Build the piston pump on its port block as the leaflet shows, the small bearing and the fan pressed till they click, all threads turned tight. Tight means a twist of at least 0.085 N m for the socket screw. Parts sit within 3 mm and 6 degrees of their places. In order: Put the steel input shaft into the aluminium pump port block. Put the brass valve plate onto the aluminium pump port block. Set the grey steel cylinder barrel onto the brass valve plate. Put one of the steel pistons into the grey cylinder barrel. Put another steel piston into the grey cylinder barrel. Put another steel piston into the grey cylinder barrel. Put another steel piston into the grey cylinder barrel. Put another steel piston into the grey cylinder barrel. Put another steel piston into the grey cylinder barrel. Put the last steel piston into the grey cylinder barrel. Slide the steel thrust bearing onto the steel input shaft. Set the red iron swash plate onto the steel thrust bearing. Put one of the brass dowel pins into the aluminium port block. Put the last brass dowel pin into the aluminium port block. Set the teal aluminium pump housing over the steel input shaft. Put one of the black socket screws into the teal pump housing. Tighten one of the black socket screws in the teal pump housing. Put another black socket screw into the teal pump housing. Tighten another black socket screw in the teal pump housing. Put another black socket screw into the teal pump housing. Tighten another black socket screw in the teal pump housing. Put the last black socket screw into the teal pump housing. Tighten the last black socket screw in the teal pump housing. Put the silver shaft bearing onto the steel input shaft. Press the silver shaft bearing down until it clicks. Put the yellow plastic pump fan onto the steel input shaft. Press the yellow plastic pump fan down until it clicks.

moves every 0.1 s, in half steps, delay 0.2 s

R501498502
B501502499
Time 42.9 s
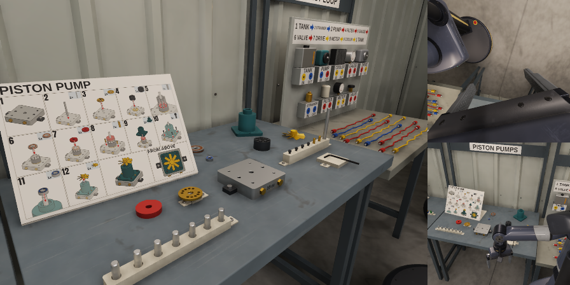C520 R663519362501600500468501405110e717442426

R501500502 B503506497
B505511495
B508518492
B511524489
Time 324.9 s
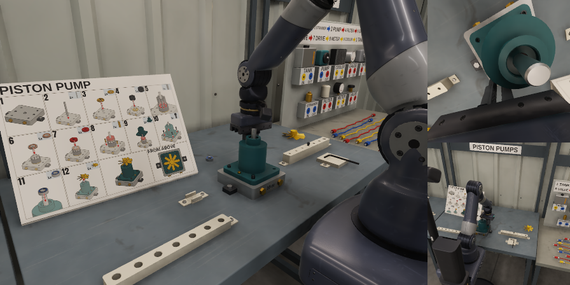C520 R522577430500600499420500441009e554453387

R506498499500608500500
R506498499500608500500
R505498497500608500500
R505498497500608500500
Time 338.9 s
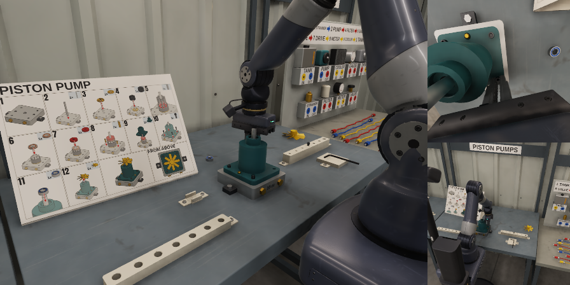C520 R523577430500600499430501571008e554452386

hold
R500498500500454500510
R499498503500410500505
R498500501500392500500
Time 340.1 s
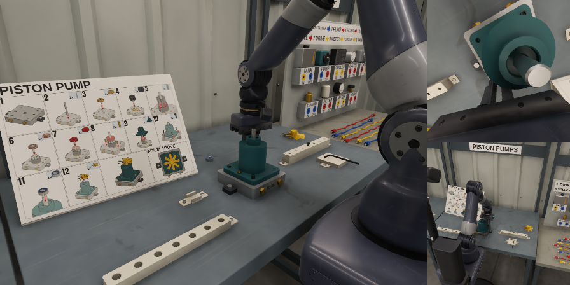C520 R522577430500600499419500441012e554453387

R506498499500610500500
R506498499500610500500
R506498499500608500500
R505498497500608500500
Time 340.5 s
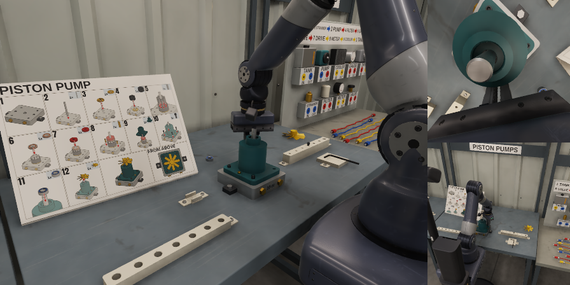C520 R523577430500600499400500500009e554453387

R505498497500594500510
R502498499500518500505
R500498500500436500500
R498500501500398500500
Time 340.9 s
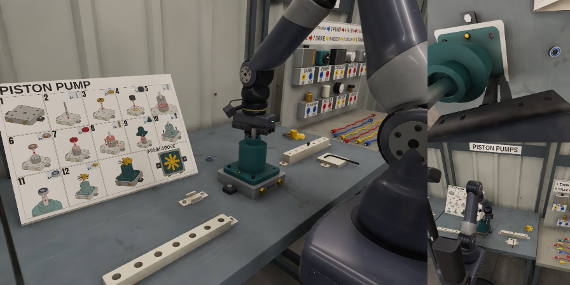C520 R524577430500600499430501571016e554452386

R496500502500392500500
R496500500500390500500
R497500499500392500500
R499498498500392500500
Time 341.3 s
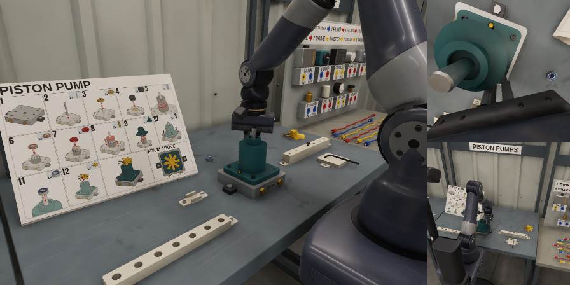C520 R523577430500600499400500505014e554453387

R499498498500406500486
R500498500500482500500
R503500501500564500500
R505500502500602500500
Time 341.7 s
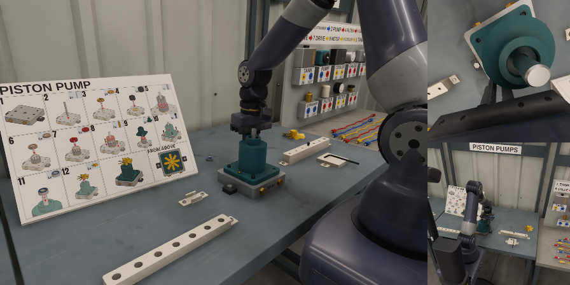C520 R522577430500600499420500440009e554453386

R507500501500608500500
R506500499500610500500
R506500499500610500500
R506500499500608500500
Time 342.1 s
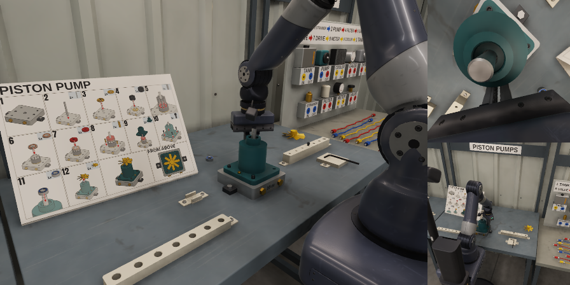C520 R523577430500600499401500510008e554453387

R505500497500594500510
R502500499500516500505
R499498503500434500500
R498498501500398500500
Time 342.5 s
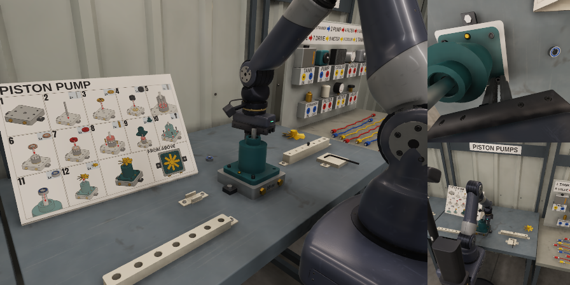C520 R524577430500600499430501571017e554452386

R498500501500392500500
R497500499500392500500
R497498499500392500500
R497498499500390500500
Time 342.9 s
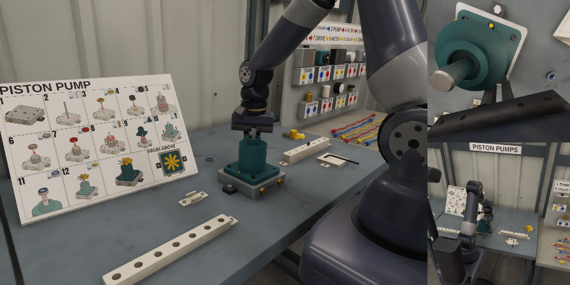C520 R523577430500600499401500515013e554453387

R497500499501406502487
R500500500500484500500
R504498500500564500500
R507498501500602500500
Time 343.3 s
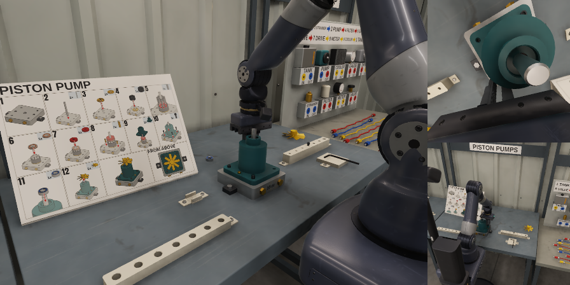C520 R522577430500600499419500441011e554453387

R506498499500608500500
R506498499500608500500
R505498497500610500500
R505498497500610500500
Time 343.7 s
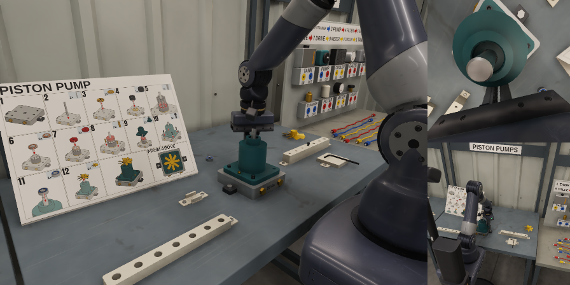C520 R523577430500600499400500500008e554453387

R505498497500594500510
R502498499500518500505
R500498500500436500500
R498500501500398500500
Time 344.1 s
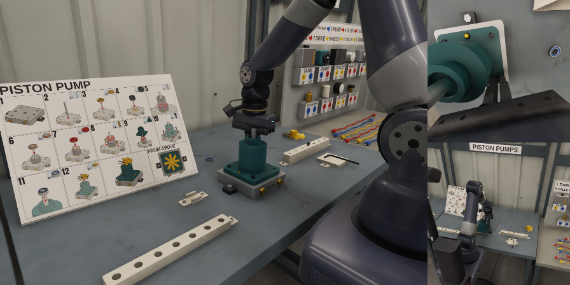C520 R524577430500600499429501570011e554452386

R496500502500390500500
R496500500500390500500
R497498499500392500500
R499498498500392500500
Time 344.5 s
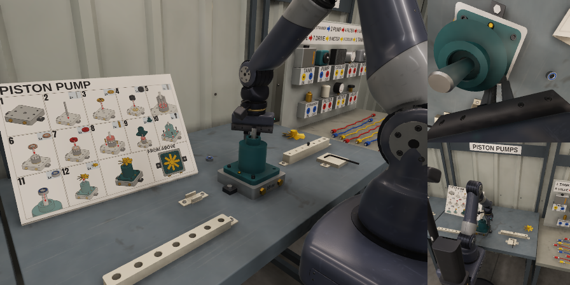C520 R523577430500600499401500515013e554453387

R499500498500406500487
R500500500500482500500
R503500501500564500500
R505498502500602500500
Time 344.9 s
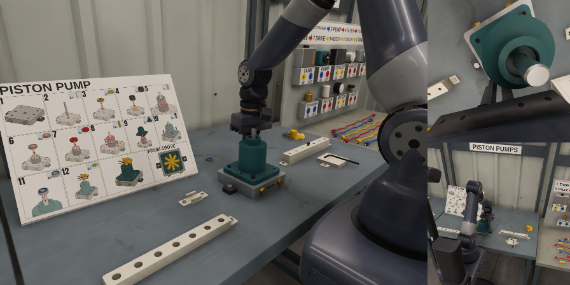C520 R522577430500600499419500442011e554453387

R507498501500610500500
R506498499500608500500
R506498499500608500500
R506498499500608500500
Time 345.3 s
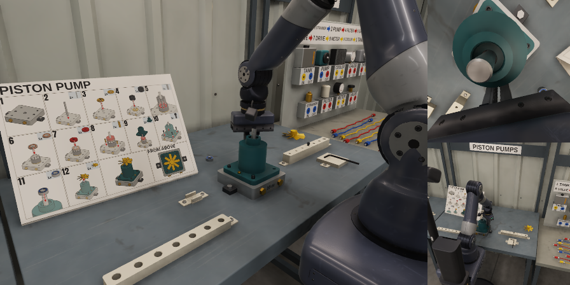C520 R523577430500600499400500501009e554453387

R505498497500592500510
R502498499500516500505
R501498502500438500500
R498500501500400500500
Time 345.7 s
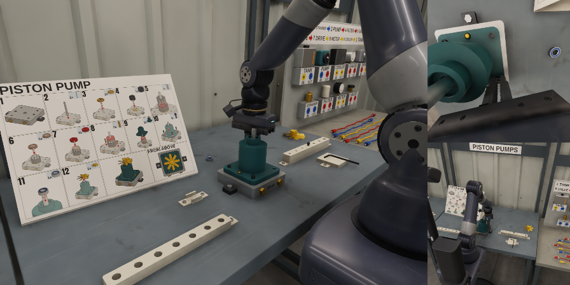C520 R524577430500600499429501571017e554452386

R496500502500390500500
R496500500500390500500
R497500499500392500500
R499498498500392500500
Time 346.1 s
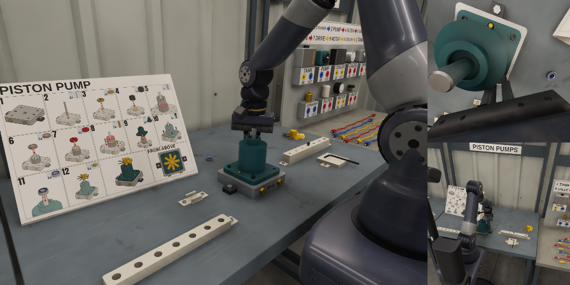C520 R523577430500600499401500515014e554453387

R499498498500406500486
R500500500500484500500
R504500500500564500500
R505500502500602500500
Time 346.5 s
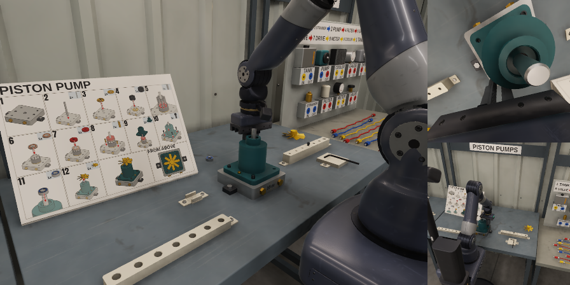C520 R522577430501600499420500440009e554453387

R507500501500608500500
R506500499500608500500
R506500499500608500500
R505500497500608500500
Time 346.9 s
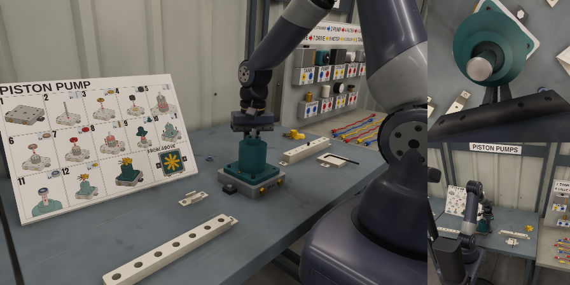C520 R523577430500600499400500500008e554453387

R505500497500600500500
R504500498500562500500
hold
R502500499500504500500
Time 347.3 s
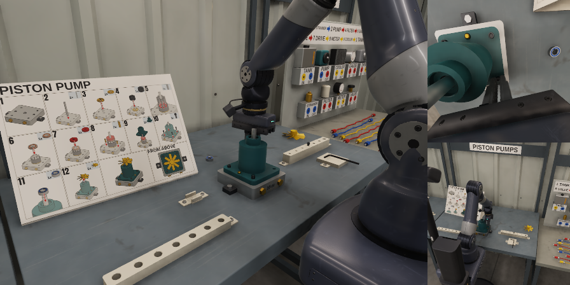C520 R523577430500600499430501571008e555452386

hold
hold
R501500502500454500510
R499500503500408500505
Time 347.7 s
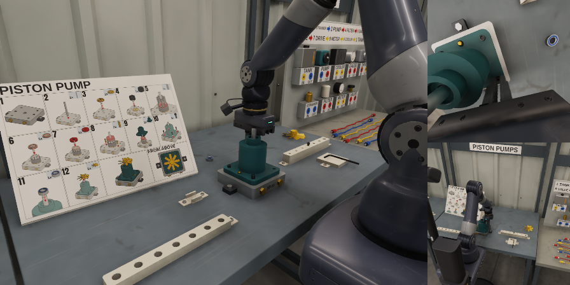C520 R524577430500600499438501578008e555452386

R498498501502392499500
R498498501502392499500
R496498500500392500500
R496500500498392501500
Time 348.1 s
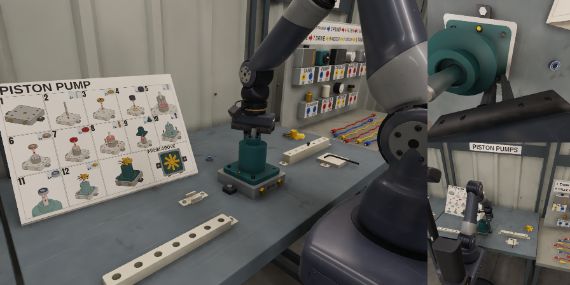C520 R523577430500600499406501535013e554452387

R497500499500390500500
R499500498500406500487
R501498497500482500500
R504498500500564500500
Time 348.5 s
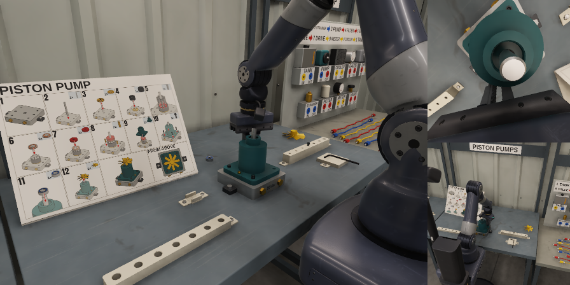C520 R522577430500600499410500455013e554453387

R505498502500602500500
R507498501500608500500
R506498499500610500500
R506498499500608500500
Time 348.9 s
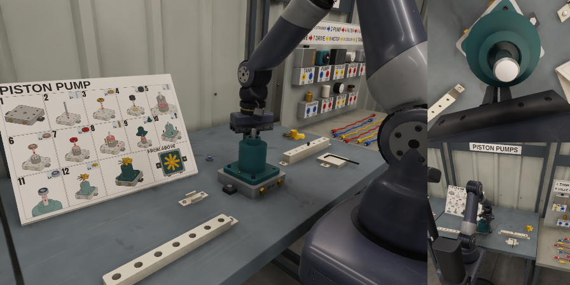C520 R522577430500600499402500479008e554453387

R505498497500608500500
R505498497500592500510
R502498499500516500505
R498498501500436500500
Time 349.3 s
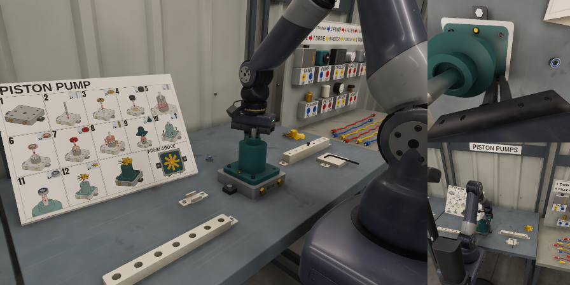C520 R523577430500600499419501558008e554452387

R498500501500398500500
R498500501500392500500
R496500502501392502500
R496498500501392502500
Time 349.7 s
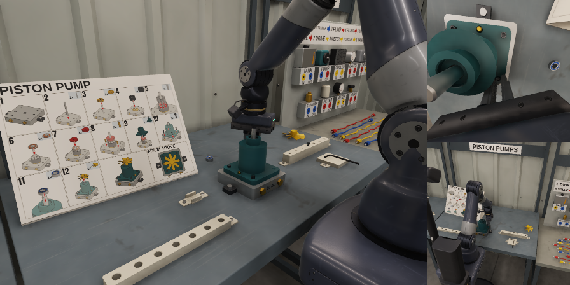C520 R523577430500600499406501535013e554453387

R498498496500392500500
R498498496500406500487
R502500499500482500500
R504500503500564500500
